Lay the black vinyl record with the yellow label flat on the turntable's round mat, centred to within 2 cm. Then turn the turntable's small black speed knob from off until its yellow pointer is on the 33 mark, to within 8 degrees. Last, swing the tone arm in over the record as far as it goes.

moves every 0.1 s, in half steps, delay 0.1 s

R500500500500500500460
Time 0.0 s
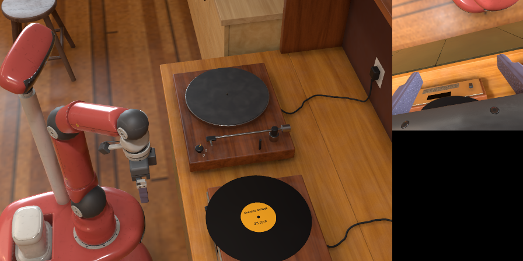C548 R452813486500600500484500599110e394800532

R505508498510508494460
R516520495525520484460
R524530493534530475460
R527532492537534472461
R526530494537532472500
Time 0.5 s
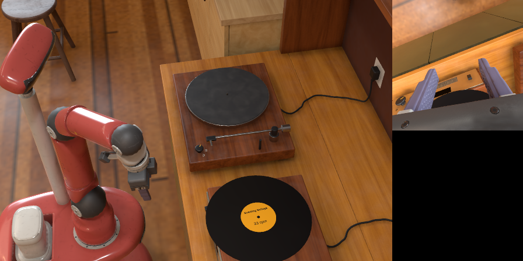C548 R456817485514598516498484599053e394800531

R527530492537532472500
R529528493537532472500
R528526490537532472500
R528526490537532472500
R527526487537534472500
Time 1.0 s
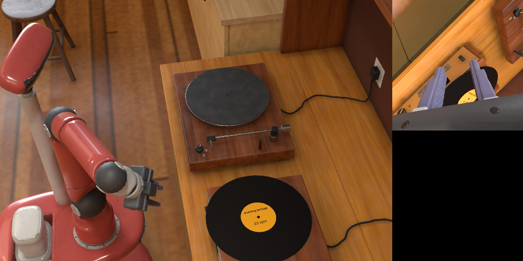C548 R463825483544581538517451586035e392800531

R529526488537534474500
R527526487537532474500
R528526486537532472500
R526524485537532472500
R526524485537532472500
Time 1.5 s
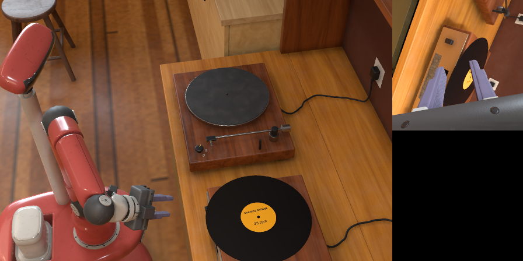C548 R470832480573553544523422558035e390800532

R525524484537532474500
R526524482537532474500
R527524480537532472500
R528526481537532472500
R531528480538532475500
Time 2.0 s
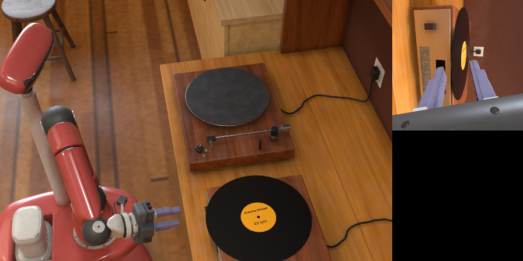C548 R477838475593520532513403523035e389800532

R540530485532528479500
R556534494525522484500
R550526500515514490500
R527514501
hold
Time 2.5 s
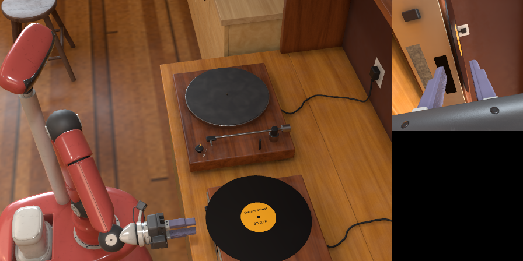C548 R488845473599500516500400500035e393800528

hold
hold
hold
R500496500
hold
hold
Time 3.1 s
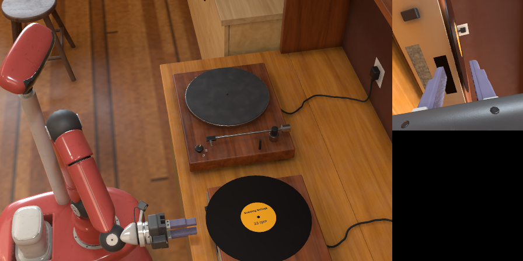C548 R488845473599500516500400500035e394800528

hold
R520498501
R540498506
R553500508
R549500506
R532498504
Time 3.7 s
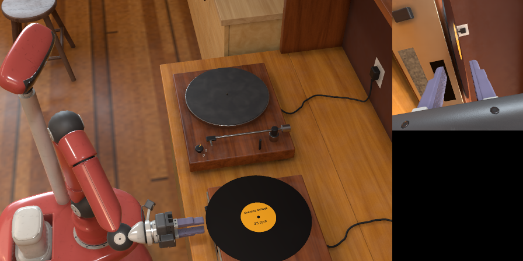C548 R495845474599500516500400500035e396800527

hold
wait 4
R498500499
hold
hold
hold
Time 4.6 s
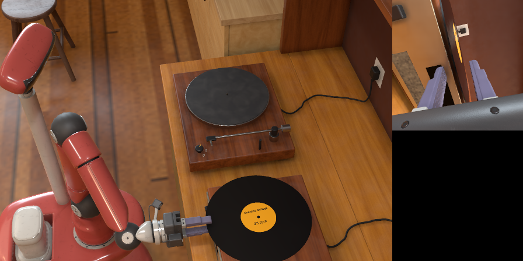C548 R499845474599500516500400500035e398800525

R499500502500500500465
hold
R500500500
hold
hold
hold
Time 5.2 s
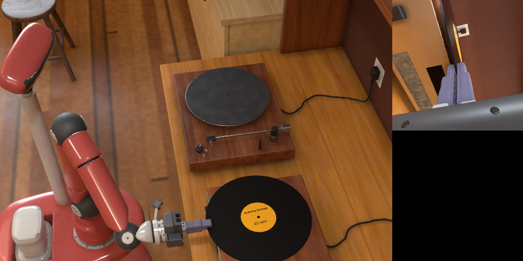C548 R499845474599500516500400500002e398800525

R500492500
R500480500
R497460501
R496444500
R493432501
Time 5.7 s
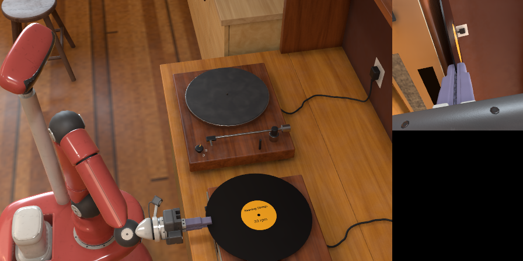C548 R498840474599501516501400500001e396800527

R494428499
R494440499500500496500
hold
R498492499
hold
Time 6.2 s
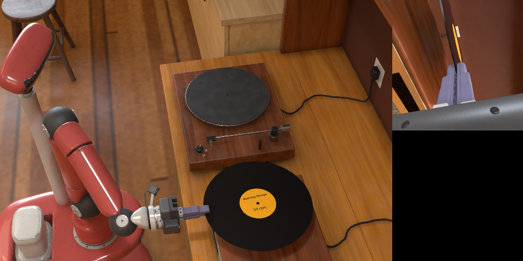C548 R497827474599500516500400500001e391800531

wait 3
Re490500493
hold
Re483502489
hold
Re483502486
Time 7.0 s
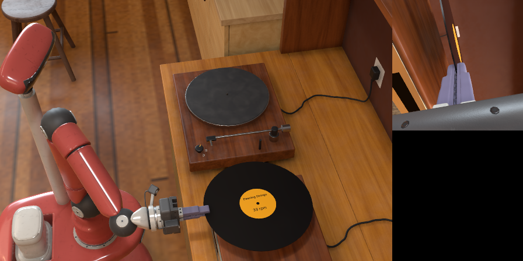C548 R497827474599500516500400500001e389800530

Re481500485
Re479502484
Re479502484
Re478504481
Re476504481
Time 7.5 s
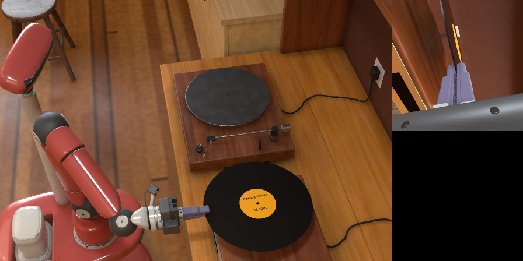C548 R497828474599500516500400500001e384801526

Re474506477
Re469506472
Re465508468
Re463512464
Re461516459
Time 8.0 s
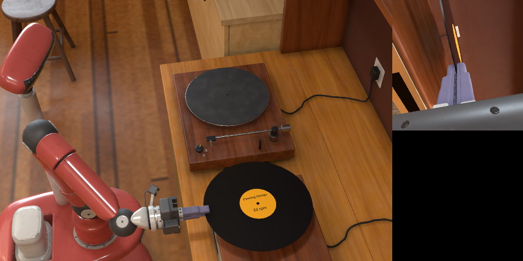C548 R497827474599500516500400500001e377802520

Re458520452
Re454524446
Re452528440
Re454532437
Re458538434
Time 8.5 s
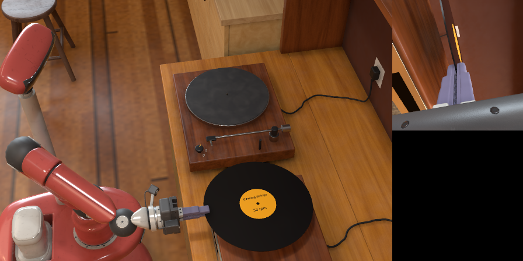C548 R497827474599500516500400500001e366807507

Re460542431
Re464546431
Re469546431
Re473548436
Re480548439
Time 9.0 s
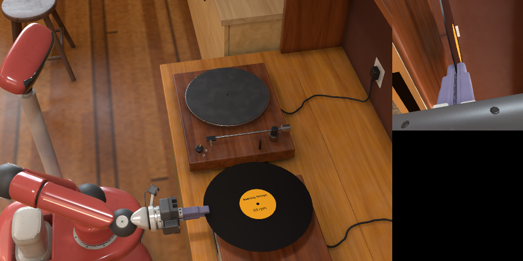C548 R497828474599500516500400500001e357818491

Re485546444
R502498508e489546444
R514502546501498498500e498550436
R526506587501496498500e518562416
R533508613500496500500e545576395
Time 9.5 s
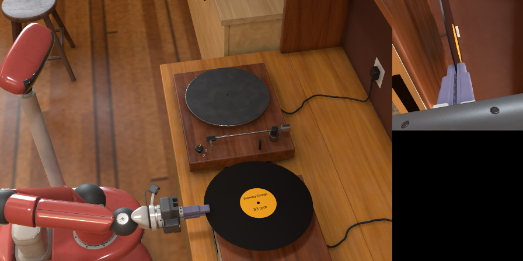C548 R498828476599500516500400500001e354828477

R532510615499494502500e572580391
R530500618499496497500e593568402
R524502624501494498500e601544430
R513504616e589510466
R505502618500494500500e585492486
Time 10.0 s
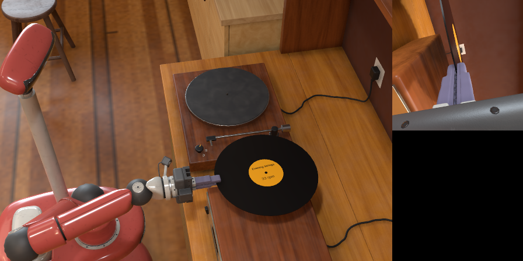C548 R506830505598501519501400500001e371842456

R500500618e579476501
R497502616500494500500e574466515
R491500618e570458526
R485500617498496499500e564450537
R481498617498496499500e559446547
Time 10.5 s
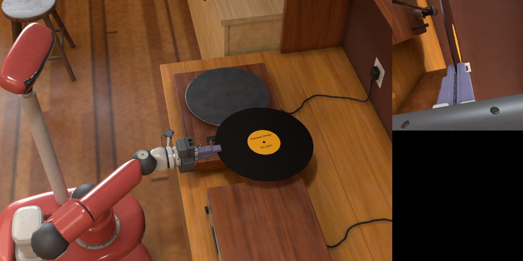C548 R506831534597502522502400500001e390835457

R480500614500494500500e554444556
R475500614e547444564
R470500611501496498500e542444570
R464502610501496498500e535446575
R458504607500494500500e525450579
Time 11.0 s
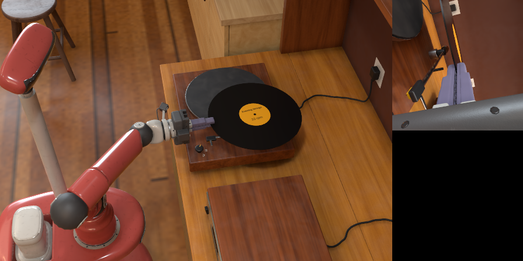C548 R501831564597503525503400501001e403820472

R452504606e517452582
R448506601500496500500e511456585
R445510598500496500500e506460587
R445518591e499464586
R453536575501496498500e496468584
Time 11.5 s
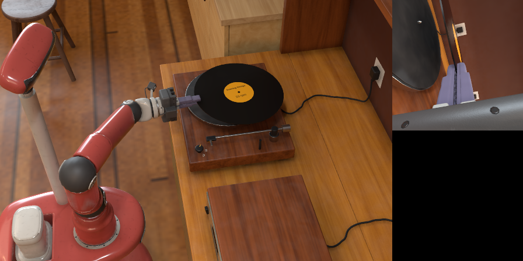C548 R490833588596504528504400501001e407808494

R465552556e492474578
R482538529
R494516508
hold
hold
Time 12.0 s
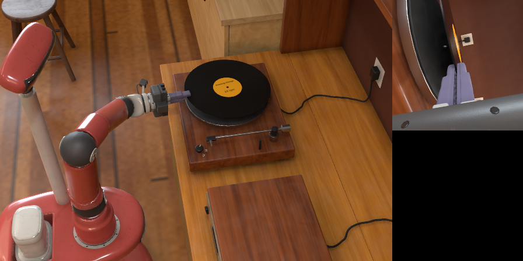C548 R481842603595504530504400501001e406803509

hold
hold
hold
R499494497
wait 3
R498514499
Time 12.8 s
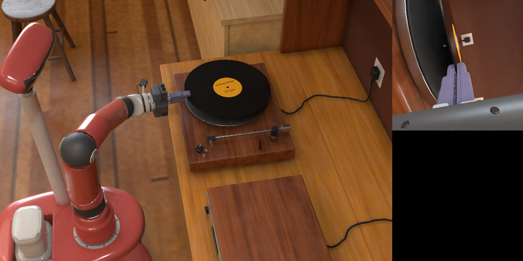C548 R481842603595504530504400501001e406803508

R498528499
R498530499
R498522499
R499512497
hold
